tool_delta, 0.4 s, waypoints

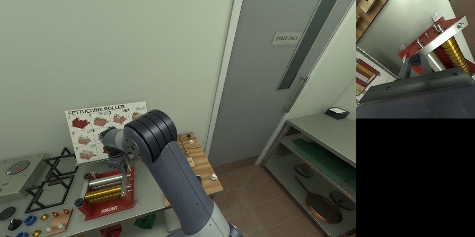R -282 607 391, 0 100 0, -14 0 -99, 27. Base. Camera 749, 0 59 81, 100 0 0

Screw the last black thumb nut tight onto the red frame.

R500500496500500499511 B500500500
